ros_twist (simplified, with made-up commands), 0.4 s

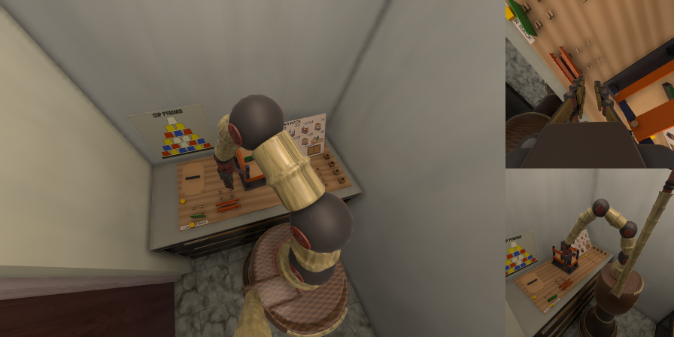R 497 180 187, 0 -1 -100, 87 -49 0, 20. Base. Camera 45 176 1053, 51 -14 -85, -26 -96 0

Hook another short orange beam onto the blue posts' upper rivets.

twist: {linear: {x: -0.112, y: 0.062, z: -0.144}, angular: {x: 0.00, y: -0.01, z: 0.70}}
gripper: {position: 0.020}
cmd_vel: {linear: {x: 0.000, y: 0.000}, angular: {z: 0.000}}
